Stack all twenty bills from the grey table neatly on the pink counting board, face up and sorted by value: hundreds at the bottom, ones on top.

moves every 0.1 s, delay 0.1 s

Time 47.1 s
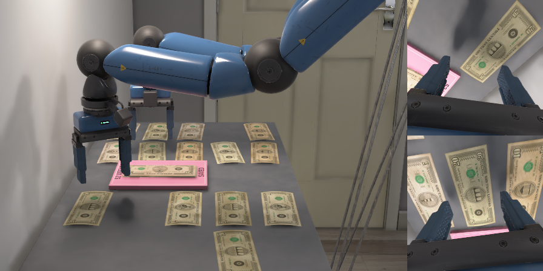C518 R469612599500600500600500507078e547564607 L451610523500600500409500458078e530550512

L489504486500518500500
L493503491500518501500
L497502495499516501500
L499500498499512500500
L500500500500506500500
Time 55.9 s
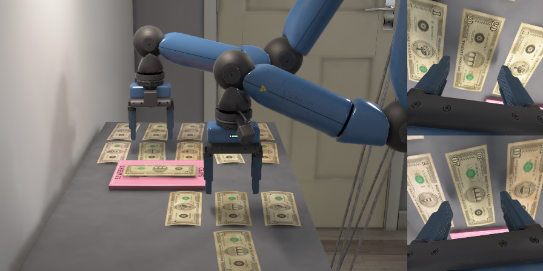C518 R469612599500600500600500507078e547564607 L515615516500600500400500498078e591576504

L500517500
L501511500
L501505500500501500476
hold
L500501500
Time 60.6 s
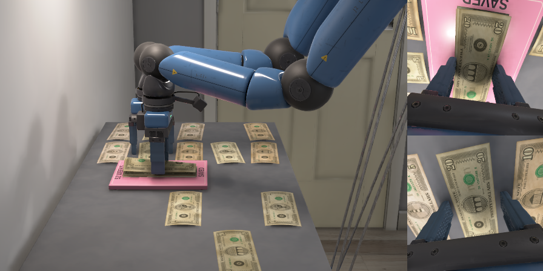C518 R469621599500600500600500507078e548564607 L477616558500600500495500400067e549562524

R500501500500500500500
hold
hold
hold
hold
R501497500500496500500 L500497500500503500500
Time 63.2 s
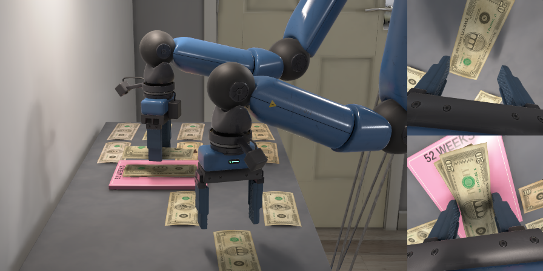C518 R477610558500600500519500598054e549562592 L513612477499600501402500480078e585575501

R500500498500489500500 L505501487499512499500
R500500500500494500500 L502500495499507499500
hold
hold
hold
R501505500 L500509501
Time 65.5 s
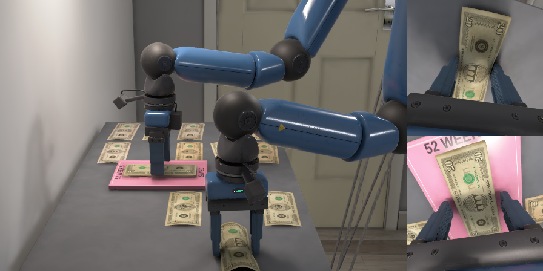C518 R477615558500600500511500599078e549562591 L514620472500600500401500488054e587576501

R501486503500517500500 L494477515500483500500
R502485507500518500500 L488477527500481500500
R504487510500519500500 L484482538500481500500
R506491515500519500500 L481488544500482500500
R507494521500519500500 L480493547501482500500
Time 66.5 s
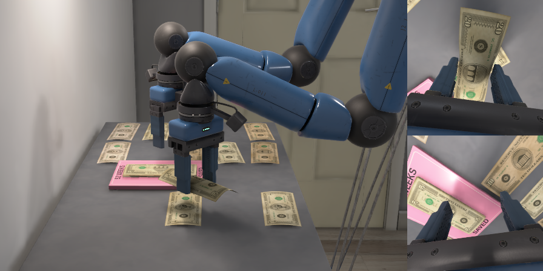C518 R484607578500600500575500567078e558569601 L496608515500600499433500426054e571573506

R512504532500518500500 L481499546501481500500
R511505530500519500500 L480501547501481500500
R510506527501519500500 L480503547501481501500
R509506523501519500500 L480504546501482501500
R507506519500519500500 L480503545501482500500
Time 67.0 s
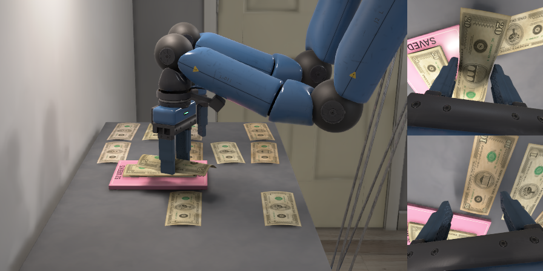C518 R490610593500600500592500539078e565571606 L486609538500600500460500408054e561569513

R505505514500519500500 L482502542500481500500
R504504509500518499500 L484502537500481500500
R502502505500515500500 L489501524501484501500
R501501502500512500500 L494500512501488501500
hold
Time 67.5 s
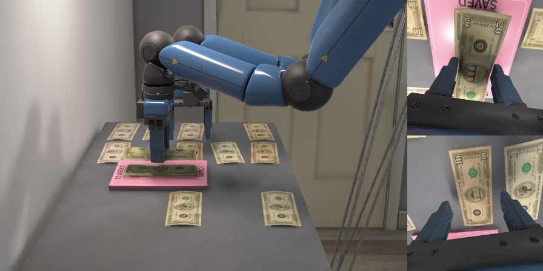C518 R492612599500600500600500504078e569573609 L477610558500600500494500400054e549562524

R500499499501502500500
L500499500500500500500
hold
R500501500 L500501500
R500509500 L500506500
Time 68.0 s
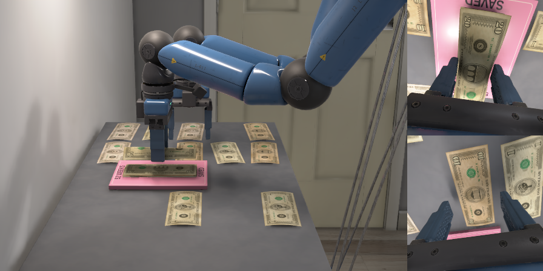C518 R491612599500600500600500502078e569573608 L477610558500600500495500400054e549562524

R501518500499501500500 L500511500
R501520500499502500500 L501513500
R500518500500502500500 L501512500
R500511500 L500507500
R500504500500500500476 L500503500500500500524
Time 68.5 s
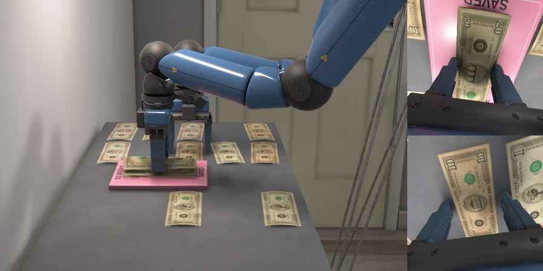C518 R492621599500600500600500500078e570573609 L477616558500600500495500400054e549562524

R500501500
R500501500
L500500500
hold
hold
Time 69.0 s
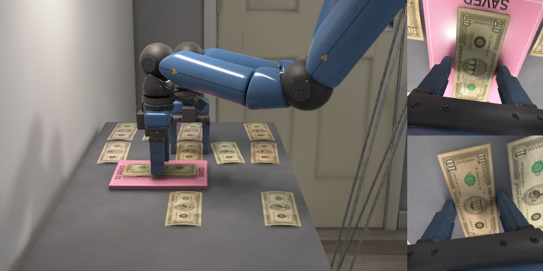C518 R491621599500600500600500500054e570573609 L477616558500600500495500400078e549562524

hold
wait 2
R501497500500496500500 L500497500500503500500
R501491499500492500500 L500494499501508500500
R499483498500487500500 L500489499501513500500
R499477497500483500500 L501486497500517500500
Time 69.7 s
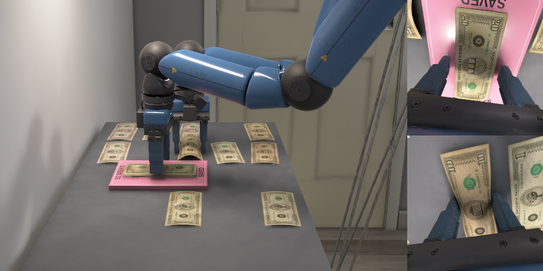C518 R492620599500600500600500506054e570573609 L477615558500600500489500401078e549562524

R498477494500481500500 L503486494500519500500
R496480490500481500500 L504488490500519500500
R494485485500481500500 L505491484500519500500
R493490480500481500500 L507494479499519500500
R492494475500481500500 L509496475499519500500
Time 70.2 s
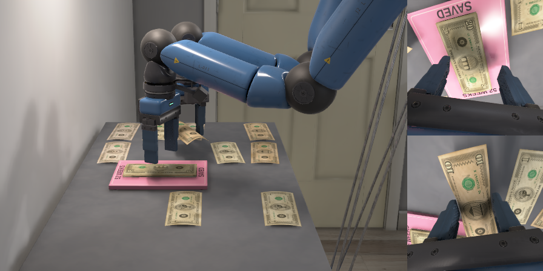C518 R490609594500600500591500541054e566572607 L479608553500600501455501410078e551564522

R490497472500481500500 L511499471500519500500
R489499470500481500500 L511500468500519500500
R489500468500481500500 L511501468500519500500
R488500468500482500500 L511502468500519500500
R488501469499482500500 L511503468499519500500
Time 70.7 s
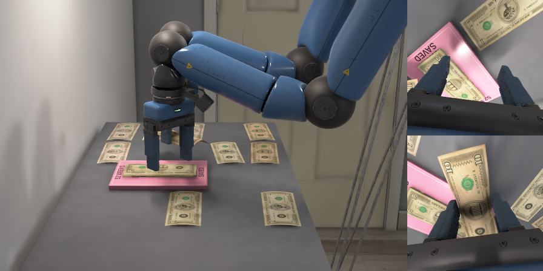C518 R484607578500600500570500571054e558569601 L484607537500600501426500433078e558569514

R489502470499481500500 L511505469499519500500
R491503472500481500500 L510506472500519500500
R492502477500481500500 L508507476500519500500
R493502482499481500500 L506507481499519500500
R495502487499481501500 L505505487499519500500
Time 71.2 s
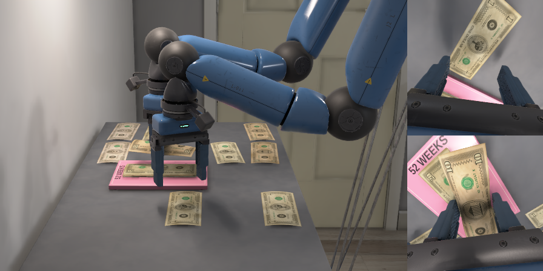C518 R479609562500600500540499592054e551564593 L490610521500600501407500464078e566572508

R497502491500482501500 L504504491500518500500
R499501495500485500500 L502502495500515500500
R499500498500488500500 L500500498500512500500
R500500500500493500500 L500500500
R500499500 L500500500500502500500
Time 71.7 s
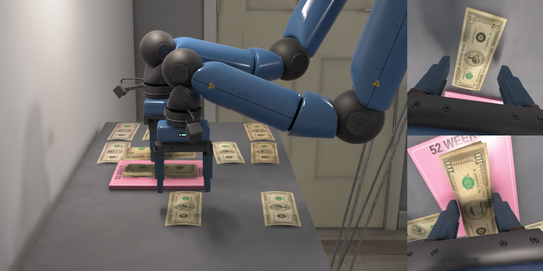C518 R477610558500600500509500600054e549562591 L491612516500600501400500495078e569573506

hold
hold
R500506500500499500500
R500512500
R501514500500498500500
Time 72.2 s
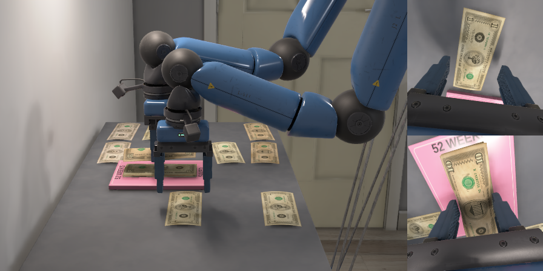C518 R477610558500600500507500600054e549562591 L491612516500600501400500497078e569573506

R501512500500498500524
R500507500
R500503500
hold
hold
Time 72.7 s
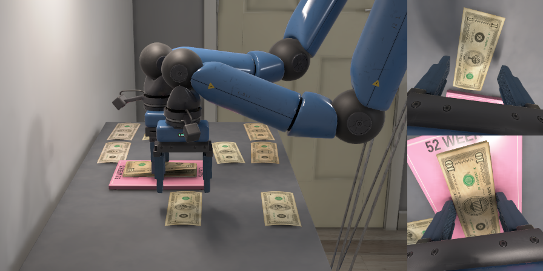C518 R477616558500600500504500600074e549562591 L491612516500600501400500497078e569573506

hold
R500497500500504500500
R500494500500508500500
R502490502500513501500
R506487504500517501500
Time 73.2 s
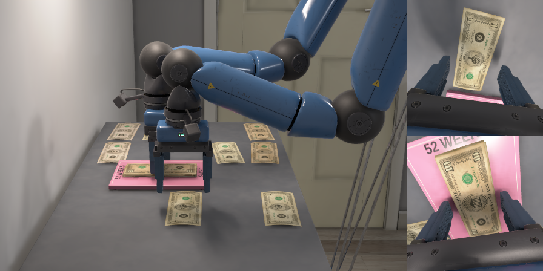C518 R477615558500600500511500599078e549562591 L491612516500600501400500497078e569573506

R513486508500519500500
R519488512500519499500
R527491518500519499500
R533494522500519500500
R538498525500519500500
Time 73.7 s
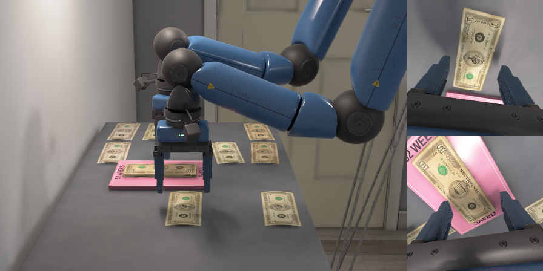C518 R487608565500600500548500588078e561569597 L491612516500600501400500497078e569573506

R540501527500519500500
R541504527500519499500
R541506527500519499500
R540506527500519500500
R541504527500519500500
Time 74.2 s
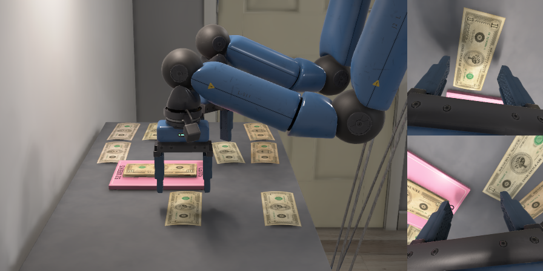C518 R510609580499600499577501564078e584575608 L491612516500600501400500497078e569573506

R541503527501519499500
R539502526501518499500
R536502524500518499500
R532503521500519500500
R524504516500519500500
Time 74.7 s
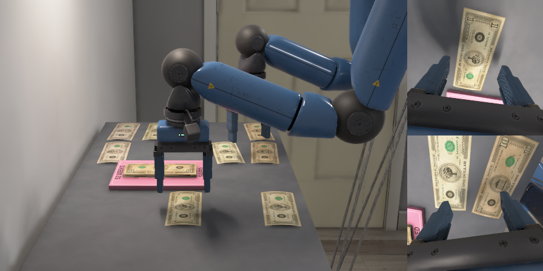C518 R531611594500600499595501532078e607575615 L491612516500600501400500497078e569573506

R517504511500518499500
R510502506501516499500
R504501503501512500500 L500500500
R501500501500506500500
hold
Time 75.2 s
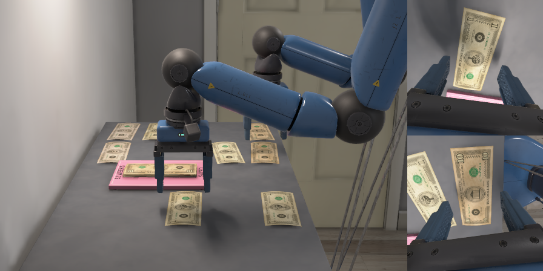C518 R538612599500600500600500505078e613573616 L492612516500600501400500497078e569573506

hold
R500510500500503500500
R500519500500507500500
R500520500500507500500
R500517500500505500500
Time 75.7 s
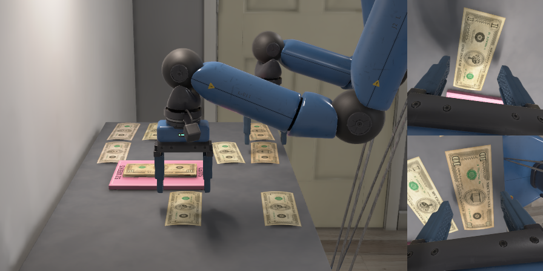C518 R538617599500600500600500496078e615573616 L492612516500600501400500497078e569573506

R500511500
R500505500500501500476
hold
hold
R500502501
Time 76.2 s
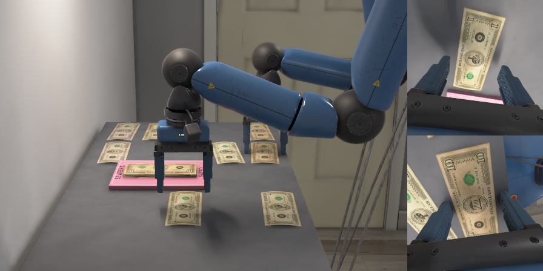C518 R538621599500600500600500493078e615573617 L492612516500600501400500497078e569573506

hold
R501502500
hold
hold
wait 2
R501497500500496500500
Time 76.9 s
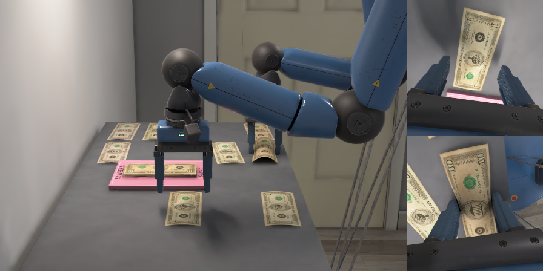C518 R538621599500600500600500493054e615573617 L492612516500600501400500497078e569573506

R501492500500491500500
R498483498500487500500
R494478496500483500500
R488479492500481500500
R481483488500481500500
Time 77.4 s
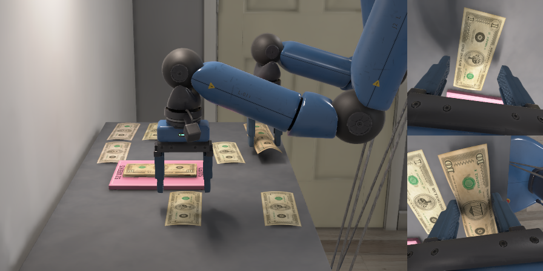C518 R536614598500600500599500516054e610574616 L492612516500600501400500497078e569573506

R473490482500481500500
R467496478500481500500
R462499475500481500500
R460499473500481500500
R460496473499481500500
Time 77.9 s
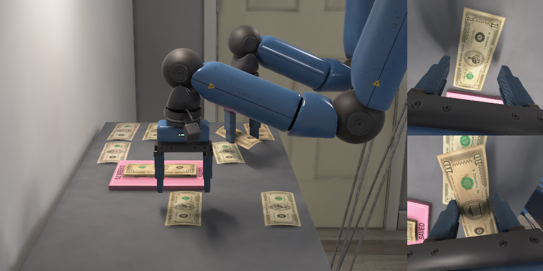C518 R519610586500600500586500551054e588576610 L492612516500600501400500497078e569573506

R460494473499481500500
R460495473500481500500
R460497473500481501500
R460499473499482501500
R460500474499482500500
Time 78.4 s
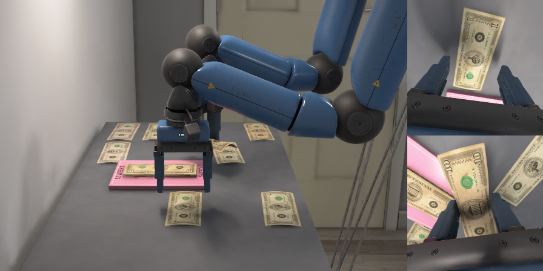C518 R498608572500600500564500577054e569572601 L492612516500600501400500497078e569573506

R464501476500481500500
R469502479500481501500
R476502484499481501500
R483501489499482501500
R491500494500485501500
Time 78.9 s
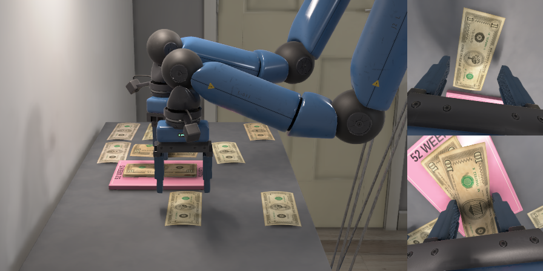C518 R480609559501600500532500595054e551564592 L491612516500600501400500497078e569573506

R496500498500488501500
R499500499500493500500
R500500500500498500500
hold
hold
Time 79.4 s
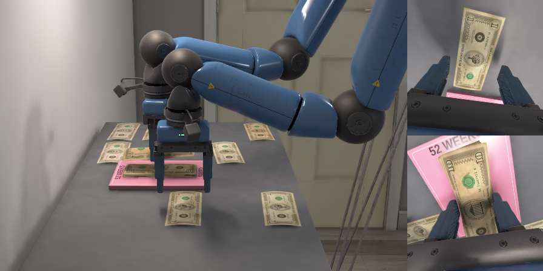C518 R477609558500600500514500599054e549562591 L492612516500600501400500497078e569573506

R500506500500497500500
R500512500500494500500
R500513500500494500500
R500511500500495500524
R501507500500497500500
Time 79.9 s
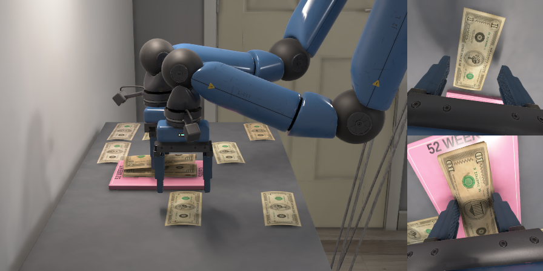C518 R477614558500600500507500600054e549562591 L492612516500600501400500497078e569573506

R500503500
R500501500
hold
hold
R500497500500503500500
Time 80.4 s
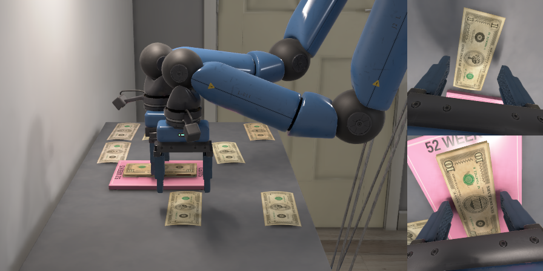C518 R477616558500600500505500600078e549562591 L492612516500600501400500497078e569573506

R501494501500507500500
R504490505500512500500
R509487512500516500500
R517487523500517500500
R524489533500517500500
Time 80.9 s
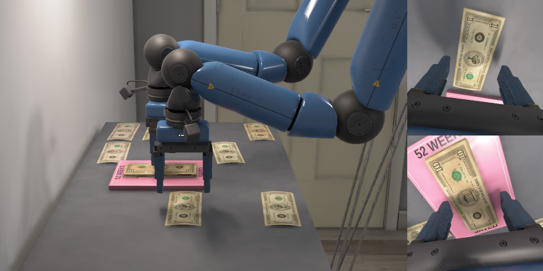C518 R480611562500600500525500597078e551564593 L491612516500600501400500497078e569573506

R528492539500517500500
R530494542500517500500
R531498542500517500500
R531502542500517499500
R531504542500517499500
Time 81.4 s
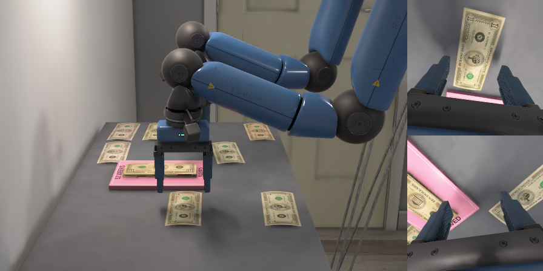C518 R496608584499600499556501583078e568572604 L492612516500600501400500497078e569573506

R531505542501517500500
R531505543501517500500
R530504542500517499500
R530503542500517499500
R530502542501517499500
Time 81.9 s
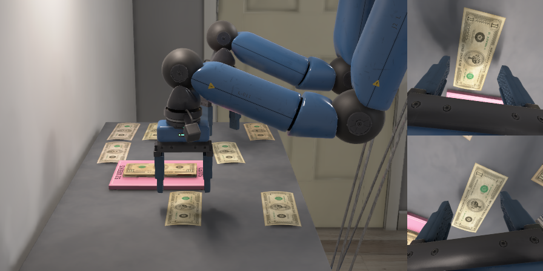C518 R514610610500600499582501558078e591576611 L492612516500600501400500497078e569573506

R530501542501517500500
R531501542501517500500
R531502542501516499500
R529503541501516499500
R526504537501517500500
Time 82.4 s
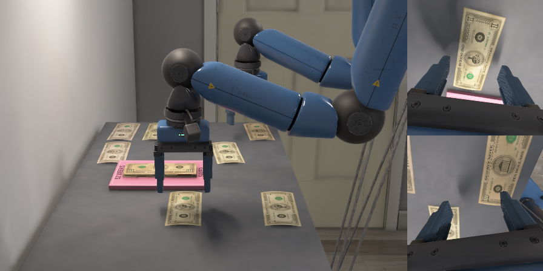C518 R529611631500600499595500531078e602575609 L492612516500600501400500497078e569573506

R522504532501517500500
R514502521501514499500
R507501511501510499500
R502501504500506500500
R500501501500502500500
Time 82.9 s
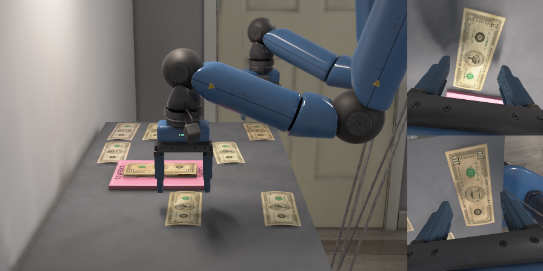C518 R538612643500600499600500505078e604575604 L492612516500600501400500497078e569573506

R500500500
hold
R500501500
R500509500
R500517501
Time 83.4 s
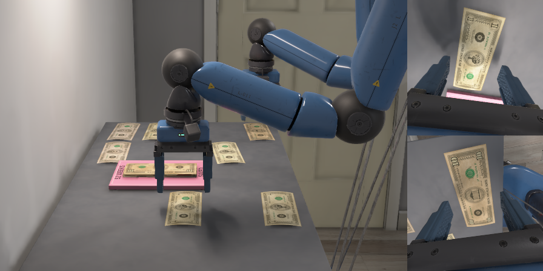C518 R538613643500600500600500505078e605575604 L492612516500600501400500497078e569573506

R500519501
R500517500
R500511500
R500505500500500500476
hold
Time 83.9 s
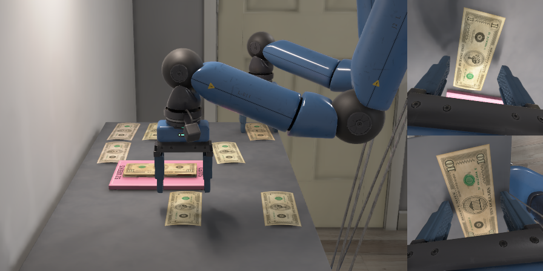C518 R538621643500600500600500505078e606574603 L492612516500600501400500497078e569573506

R500501500
hold
hold
hold
hold
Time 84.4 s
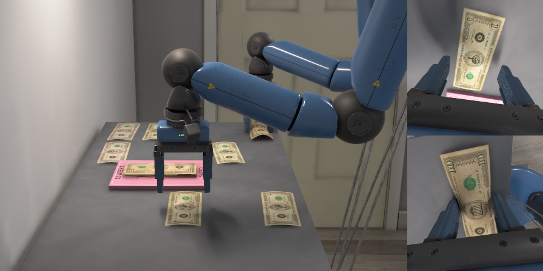C518 R538621643500600500600500505054e606574603 L492612516500600501400500497078e569573506

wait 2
R500497500500496500500
R500491499500492500500
R496483494500489500500
R491478488500485500500
R484479477500483500500
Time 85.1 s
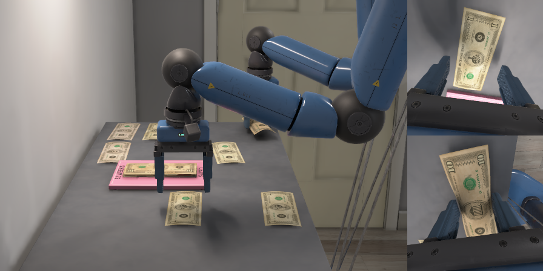C518 R536615641500600500597500523054e605575605 L492612516500600501400500497078e569573506

R477483467500483500500
R472490462500483500500
R470496459499483500500
R469499458499483500500
R469500458499483500500
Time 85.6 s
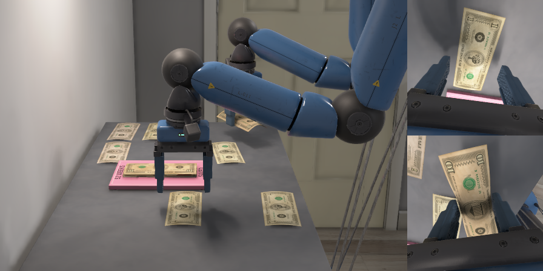C518 R523610622500600500586500550054e599576610 L492612516500600501400500497078e569573506

R470500458499483500500
R470499457499483500500
R469497457499483501500
R469496458499483501500
R469496458500484500500
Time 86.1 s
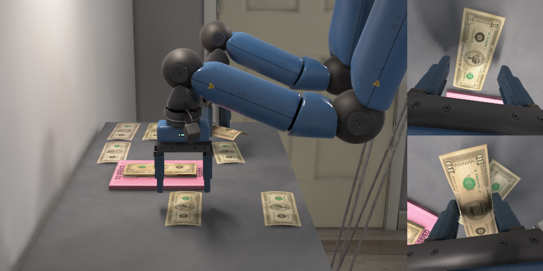C518 R504609596500600500563500578054e579575609 L492612516500600501400500497078e569573506

R469497457500483500500
R469498458499483500500
R470499458499483500500
R470501458499483501500
R470502459499483501500
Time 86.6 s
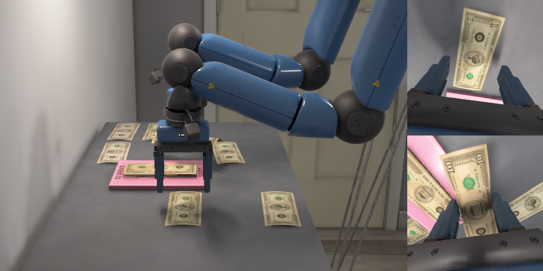C518 R487608572500600500534500594054e560569599 L491612516500600501400500497078e569573506

R473502463500483500500
R477501469500484500500
R485500480499487501500
R493500491499490501500
R498500497499494501500
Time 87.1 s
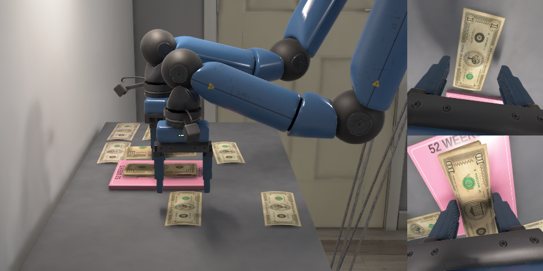C518 R477609558500600500509500600054e549562591 L491612516500600501400500497078e569573506

hold
R500500500500500500500
R500500500
R500501500
R500506500
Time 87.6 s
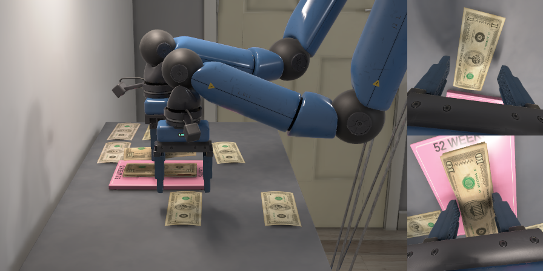C518 R477609558500600500505500600054e549562591 L491612516500600501400500497078e569573506

R500511501
R500513501
R500512500500500500524
R501507500
R500503500
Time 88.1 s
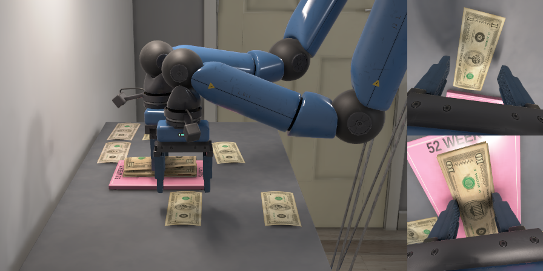C518 R477615558500600500505500600054e549562591 L492612516500600501400500497078e569573506

R500501500
hold
hold
R500497500500504500500
R500494500500508500500
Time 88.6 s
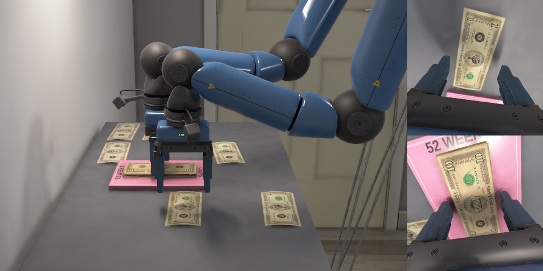C518 R477615558500600500506500600078e549562591 L492612516500600501400500497078e569573506

R499490501500513500500
R498487503500517500500
R496487506500519500500
R493489510500519500500
R488491516500519500500
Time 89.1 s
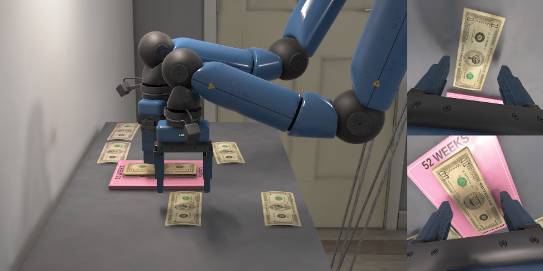C518 R475610560500600500535500594078e548562592 L492612516500600501400500497078e569573506

R485494520500519500500
R482497525500519500500
R479498529500518500500
R477499531500518500500
R476500532501519500500
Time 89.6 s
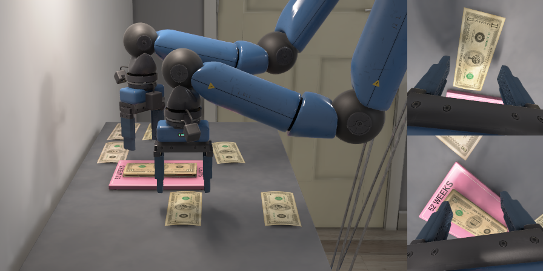C518 R465607573500600499566500575078e542559595 L492612516500600501400500497078e569573506

R476502532501519500500
R476503532500519500500
R478504530500519500500
R480505528500519500500
R483506524500519501500
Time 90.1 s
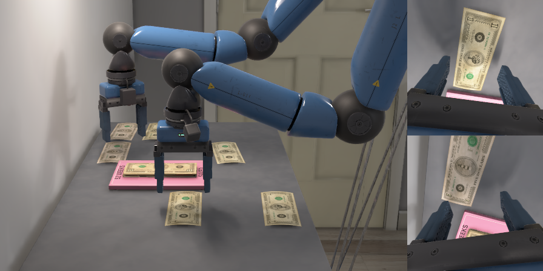C518 R452609590501600500589500545078e532552602 L491612516500600501400500497078e569573506

R485505519501519501500
R489504513501518500500
R493503509500518500500
R497502505500516501500
R499501502500512501500
